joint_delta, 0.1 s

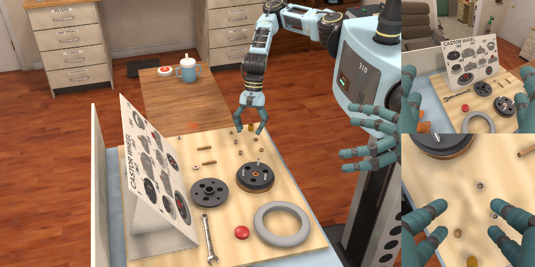R joints 75 75 -92 136 75 -60 88, 366 -166 94, 17 33 -93, 90 -44 1, 47, tips 19 -31 131, 19 33 131, -19 32 131, -19 -33 131. L joints -4 48 72 134 -68 91 -90, 333 345 446, 78 -56 -27, -55 -83 11, 112, tips 19 66 131, 19 -66 131, -19 -66 131, -19 66 131. Torso joints 740. Base. Camera 721 883 942, -14 -78 -62, -98 21 -4

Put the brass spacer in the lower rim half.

R455677482505548642364491t500505500i500495500m500495500r500505500 L499500499500499500500500 B500500500
